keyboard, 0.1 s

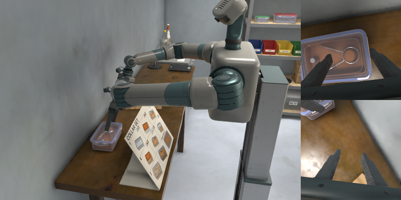R -205 778 1585, -26 94 -21, -62 0 78, 56. L -250 829 1351, -32 94 -6, 19 13 97, 101. Base. Camera 907, -1 44 90, 100 2 0

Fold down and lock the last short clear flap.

R> x1 L> r11 i1 z16
